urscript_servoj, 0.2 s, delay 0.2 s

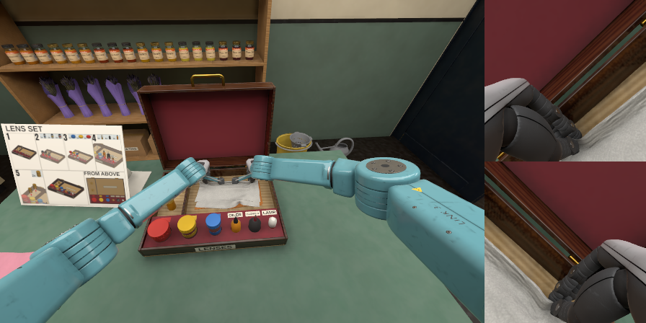R joints 76 14 -101 63 -146 49 -102, 635 -88 38, 11 0 -99, 99 0 11, 0, tips 14 41 122, 22 50 125, 8 52 127. L joints 55 11 -60 60 13 -54 52, 646 93 36, 14 0 -99, -99 0 -14, 0, tips 13 -42 123, 22 -51 126, 4 -55 123. Torso joints 372. Base. Head -5 42. Camera 131 -7 595, 74 -6 -67, -9 -100 0
servoj([1.3243, 0.2494, -1.7682, 1.0951, -2.5489, 0.8472, -1.7795]) # right
rq_move(255) # right
set_thumb([0.014, 0.041, 0.122]) # right
set_index([0.022, 0.050, 0.125]) # right
set_middle([0.008, 0.052, 0.127]) # right
servoj([0.9674, 0.1839, -1.0477, 1.0428, 0.2270, -0.9442, 0.9131]) # left
rq_move(255) # left
set_thumb([0.013, -0.042, 0.123]) # left
set_index([0.022, -0.051, 0.126]) # left
set_middle([0.004, -0.055, 0.123]) # left
set_torso([0.372])
set_base([0.000, 0.000, 0.0000])
set_head([-0.0860, 0.7336])

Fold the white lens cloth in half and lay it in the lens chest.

servoj([1.3446, 0.2840, -1.7645, 1.1788, -2.5340, 0.8947, -1.7722]) # right
set_thumb([0.018, 0.065, 0.111]) # right
set_index([0.019, 0.031, 0.116]) # right
set_middle([0.005, 0.039, 0.120]) # right
servoj([0.9800, 0.2236, -1.0746, 1.1279, 0.2686, -1.0088, 0.9276]) # left
set_thumb([0.018, -0.069, 0.110]) # left
set_index([0.018, -0.029, 0.115]) # left
set_middle([0.005, -0.051, 0.121]) # left
set_head([-0.0838, 0.7333])
